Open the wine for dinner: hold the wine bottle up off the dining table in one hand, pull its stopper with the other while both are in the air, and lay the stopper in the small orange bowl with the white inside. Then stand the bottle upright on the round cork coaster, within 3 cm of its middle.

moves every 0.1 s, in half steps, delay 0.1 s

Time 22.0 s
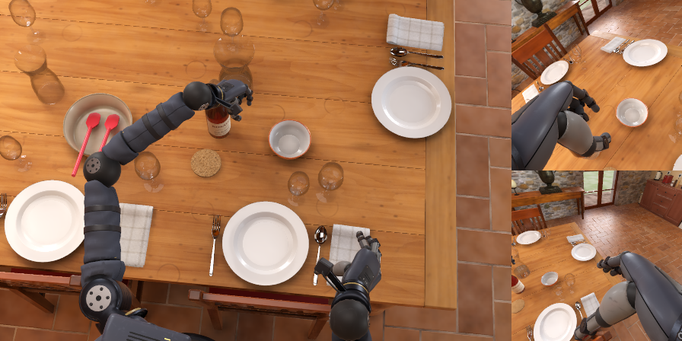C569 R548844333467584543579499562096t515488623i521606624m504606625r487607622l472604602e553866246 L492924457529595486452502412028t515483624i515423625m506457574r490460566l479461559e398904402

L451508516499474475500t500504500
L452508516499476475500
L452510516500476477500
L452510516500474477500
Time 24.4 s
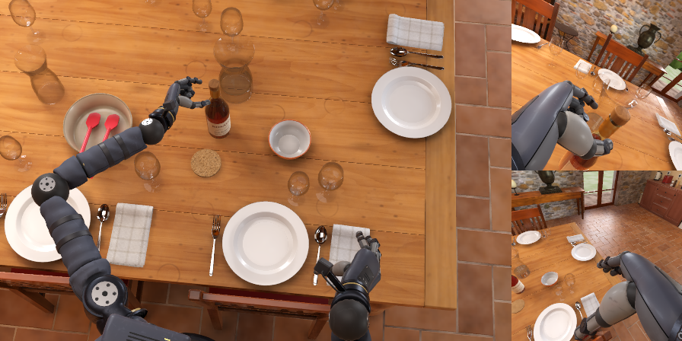C569 R548844333467584543579499562096t515488623i521606624m504606625r487607622l472604602e553866246 L464942480583546532536500407037t515489624i515418626m506457574r490460566l479461559e370913392

L538522518
L538522516e536504517
L532518512
L523510508
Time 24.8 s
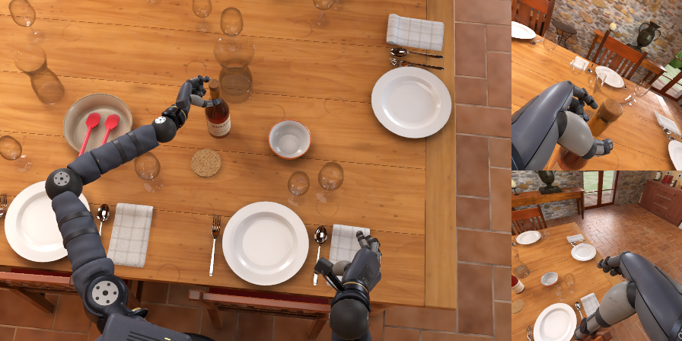C569 R548844333467584543579499562096t515488623i521606624m504606625r487607622l472604602e553866246 L473947483583546532536500407037t515489624i515418626m506457574r490460566l479461559e380915396

L516510504
L509504504
hold
hold
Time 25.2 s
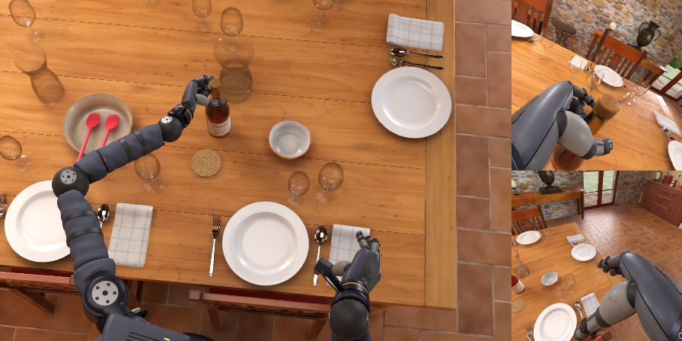C569 R548844333467584543579499562096t515488623i521606624m504606625r487607622l472604602e553866246 L475948484583546532536500407037t515489624i515418626m506457574r490460566l479461559e382916397

hold
hold
hold
Lm499500501
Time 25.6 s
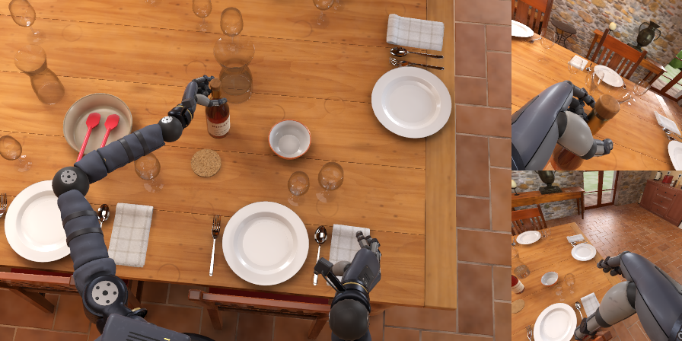C569 R548844333467584543579499562096t515488623i521606624m504606625r487607622l472604602e553866246 L475948484583546532536500407037t515489624i515418626m506457574r490460566l479461559e382916397

hold
L502498499
hold
hold
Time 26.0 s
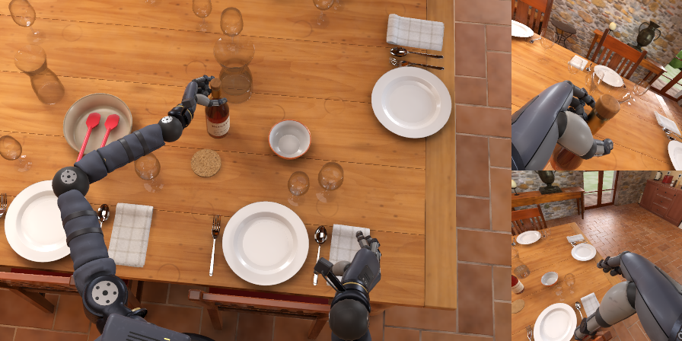C569 R548844333467584543579499562096t515488623i521606624m504606625r487607622l472604602e553866246 L475948484583546532536500407037t515489624i515418626m505457575r490460566l479461559e382916397

hold
Lt500496500i500503500m501500500
Lt500495500i500504500
Li500504500
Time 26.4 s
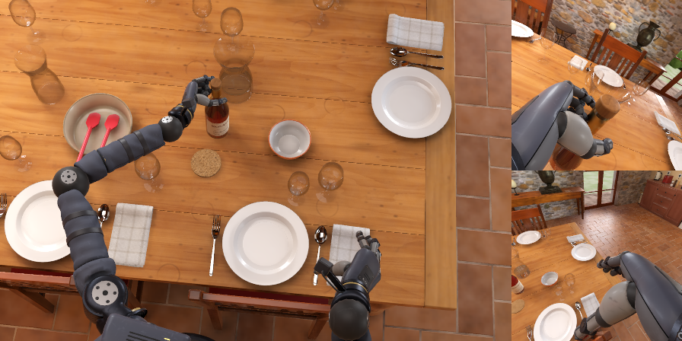C569 R548844333467584543579499562096t515488623i521606624m504606625r487607622l472604602e553866246 L476948484583546532536500407033t515486625i515420626m506457575r490460566l479461559e382916397

Lt500496500i500505500
Lt500496500i500506500
Lt500496500i500506500
Lt500496500i500507500
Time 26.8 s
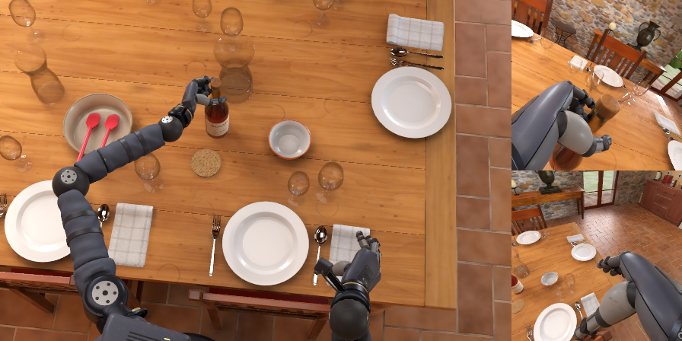C569 R548844333467584543579499562096t515488623i521606624m504606625r487607622l472604602e553866246 L476948484583546532536500407025t515482625i515426626m507457574r490460566l479461559e382916397

Lt500496500i500507500
Lt500496500i500507500
Lt500495500i501507500
Lt500495500i501507500
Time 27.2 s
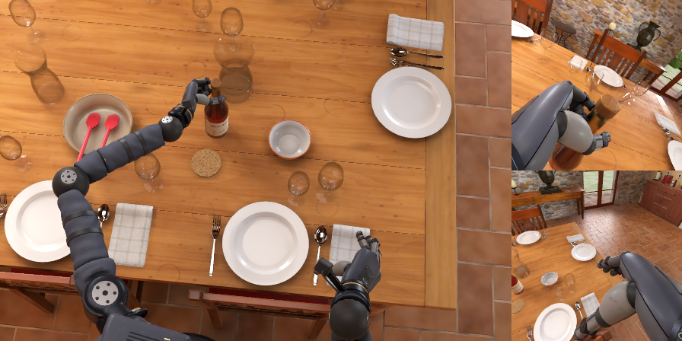C569 R548844333467584543579499562096t515488623i521606624m504606625r487607622l472604602e553866246 L476948484583546532536500407016t515477625i515435626m507457574r490460566l479461559e382916397

Lt500495500i501507500
Lt499495500i500507500
Lt500495500i500501499
Lt500497500
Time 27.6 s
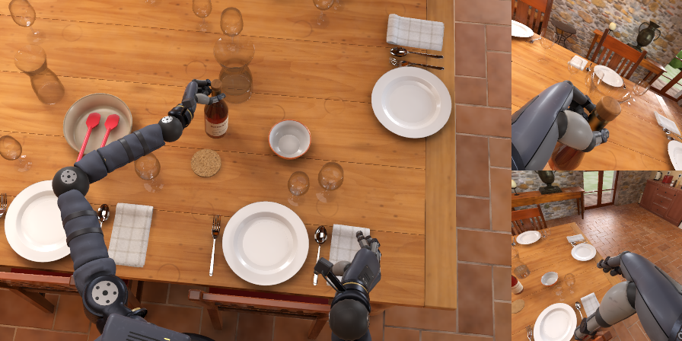C569 R548844333467584543579499562096t515488623i521606624m504606625r487607622l472604602e553866246 L476948484583546532536500407008t515472625i516441626m507457574r490460566l479461559e382916397

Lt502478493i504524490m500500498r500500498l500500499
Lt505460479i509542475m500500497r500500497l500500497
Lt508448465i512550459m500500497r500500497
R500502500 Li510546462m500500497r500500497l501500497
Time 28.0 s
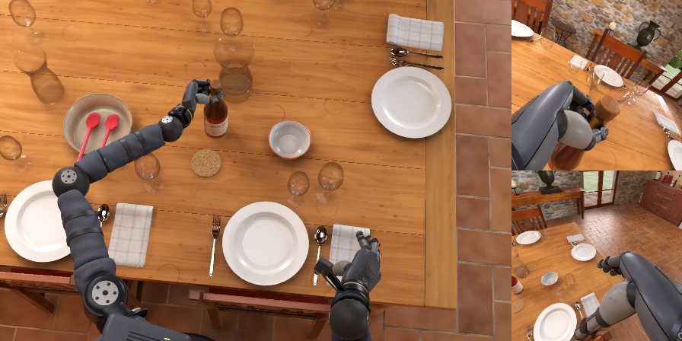C569 R548844333467584543579499562096t515488623i521606624m504606625r487607622l472604602e553866246 L476948484583546532536500407001t516468624i518447624m507456570r490460564l479461557e382916397

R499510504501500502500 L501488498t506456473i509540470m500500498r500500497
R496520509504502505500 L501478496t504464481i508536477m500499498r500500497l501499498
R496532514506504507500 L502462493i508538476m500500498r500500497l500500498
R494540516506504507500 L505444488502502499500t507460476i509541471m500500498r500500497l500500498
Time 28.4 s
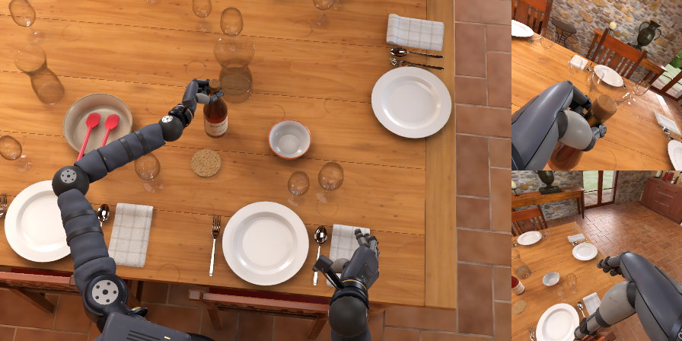C569 R547848337465582545580500561096t515488623i521606624m504606625r487607622l472604602e555869245 L476946484583546532536500407000t515465623i517448623m507453564r490460560l479460554e382915397

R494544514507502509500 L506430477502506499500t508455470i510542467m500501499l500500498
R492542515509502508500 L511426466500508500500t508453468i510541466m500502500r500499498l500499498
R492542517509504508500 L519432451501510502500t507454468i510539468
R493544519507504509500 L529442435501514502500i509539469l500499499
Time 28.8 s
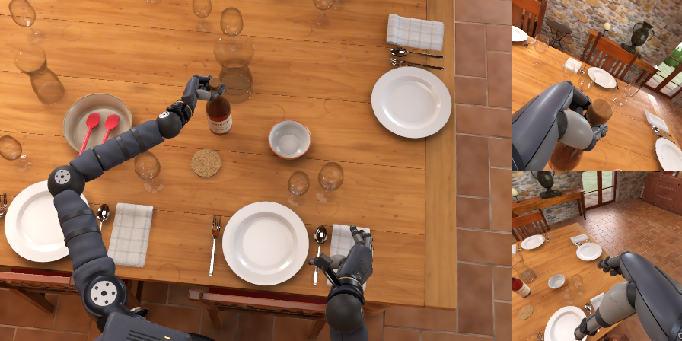C569 R546858342461577551581502559096t515488623i521606624m504606625r487607622l472604602e559876245 L479933478584546528531500405000t518464622i518451621m506453561r491460558l479459552e379912396

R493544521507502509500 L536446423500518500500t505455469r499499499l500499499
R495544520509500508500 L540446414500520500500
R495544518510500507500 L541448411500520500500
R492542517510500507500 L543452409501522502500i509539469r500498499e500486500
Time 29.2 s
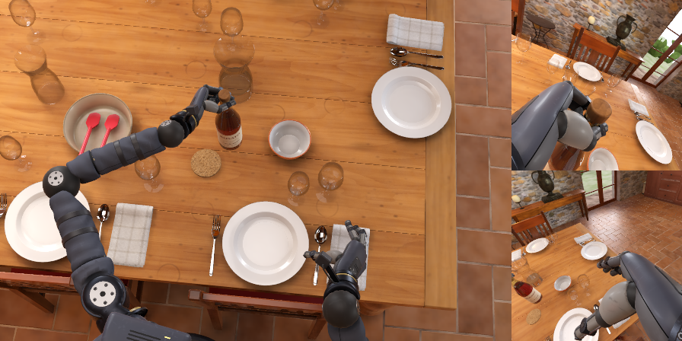C569 R544868348457571555581504558096t515488623i521606624m504606625r487607622l472604602e562884245 L488923460588545516517500402000t518464622i518451622m506453561r490459557l478458551e377911395

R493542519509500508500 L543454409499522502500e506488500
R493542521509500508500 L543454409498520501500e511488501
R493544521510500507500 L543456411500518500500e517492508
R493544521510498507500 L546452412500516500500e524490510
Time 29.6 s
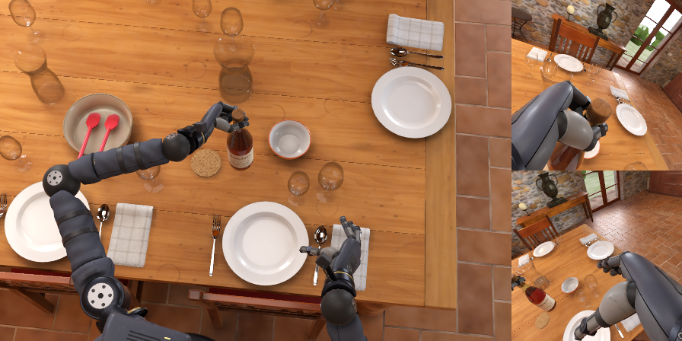C569 R543877353453565560581504559096t515488623i521606624m504606625r487607622l472604602e564892245 L498914440589546502503500400000t518464622i518451622m506453561r490457556l478458551e379909396

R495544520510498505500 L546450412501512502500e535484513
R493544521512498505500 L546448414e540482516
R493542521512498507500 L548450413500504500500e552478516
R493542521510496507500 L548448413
